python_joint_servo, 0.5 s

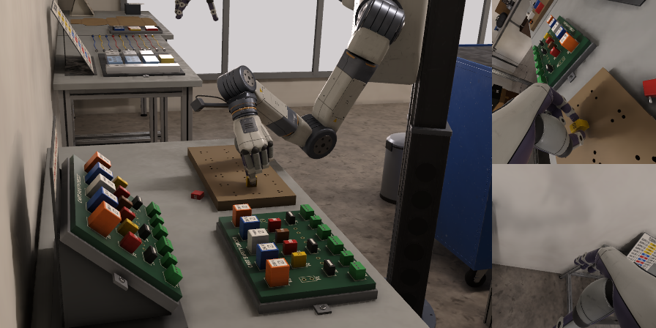R joints 114 27 -98 92 -102 77 -112, 614 -64 327, 0 0 -100, 100 0 0, 96, tips 15 -12 123, 21 106 124, 4 106 125, -13 107 122, -28 104 102. L joints 22 0 41 111 -58 -110 40, 337 525 43, -15 -7 -99, 38 -92 0, 5, tips 15 -32 124, 16 -61 125, 6 -43 72, -10 -40 64, -21 -39 58. Torso joints 727. Base. Camera 149 1815 554, 14 -93 -35, -99 -17 4
right.servo_j([1.994, 0.465, -1.702, 1.610, -1.783, 1.352, -1.959])
right.gripper.move(0.096)
right.move_thumb(0.015, -0.012, 0.123)
right.move_index(0.021, 0.106, 0.124)
right.move_middle(0.004, 0.106, 0.125)
right.move_ring(-0.013, 0.107, 0.122)
right.move_little(-0.028, 0.104, 0.102)
left.servo_j([0.388, -0.008, 0.710, 1.931, -1.004, -1.922, 0.707])
left.gripper.move(0.005)
left.move_thumb(0.015, -0.032, 0.124)
left.move_index(0.016, -0.061, 0.125)
left.move_middle(0.006, -0.043, 0.072)
left.move_ring(-0.010, -0.040, 0.064)
left.move_little(-0.021, -0.039, 0.058)
torso.move(0.727)
base.move(0.000, 0.000, 0.000)

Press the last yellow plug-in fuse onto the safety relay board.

left.gripper.move(0.002)
left.move_thumb(0.015, -0.035, 0.124)
left.move_index(0.015, -0.060, 0.126)
left.move_middle(0.006, -0.043, 0.074)
left.move_ring(-0.010, -0.040, 0.066)
left.move_little(-0.021, -0.039, 0.059)
